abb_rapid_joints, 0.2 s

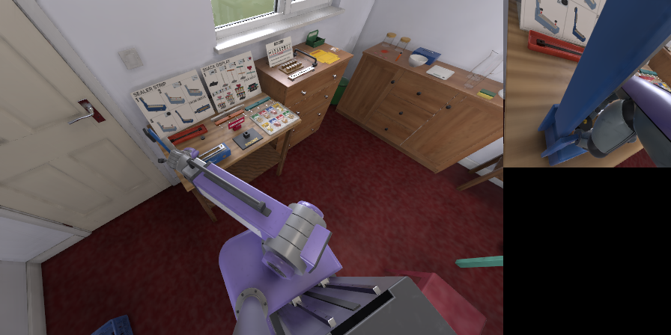R joints -28 81 46 -36 -57 73, 634 218 87, 10 8 -99, 87 -49 5, 22, tips 14 27 122, 24 64 123, 6 65 122, -8 29 70, -17 30 60. Torso joints 664. Base. Camera 19 142 831, 49 -23 -84, -43 -90 0
MoveAbsJ [-27.8,80.6,45.8,-35.6,-56.7,72.7], vmax, fine, tool0;
g_MoveTo 22.1;
Set_thumb [13.8,27.3,121.8];
Set_index [23.6,64.0,123.0];
Set_middle [5.7,64.8,121.9];
Set_ring [-8.2,28.7,69.9];
Set_little [-16.6,29.9,59.8];
Set_torso [664.2];
Set_base [0.0,0.0,0.0];

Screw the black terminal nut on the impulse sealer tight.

MoveAbsJ [-26.8,80.6,40.3,-33.2,-53.4,66.0], vmax, fine, tool0;
g_MoveTo 22.3;
Set_thumb [15.8,27.3,121.8];
Set_index [23.6,66.0,123.0];
Set_middle [5.6,64.5,120.6];
Set_ring [-8.2,28.7,70.3];
Set_little [-16.4,29.9,60.3];
Set_base [-0.1,-0.1,0.0];
